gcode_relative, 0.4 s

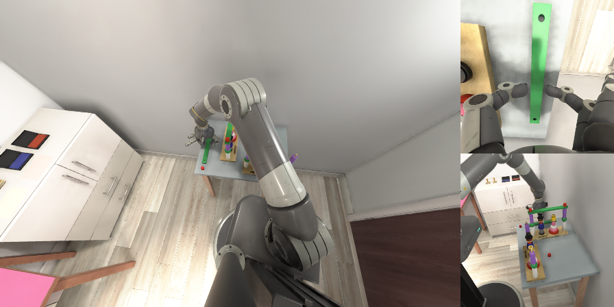R 463 481 31, 0 -1 -100, -20 98 -1, 30, tips 0 -28 158, 30 125 157, 0 25 160, -30 122 159. Camera 2 178 871, 45 15 -88, 31 -95 0

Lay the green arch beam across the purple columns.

G91 G1 X0.1 Y0.8 Z-3.8 A0.0 B0.0 C0.0 S29.3
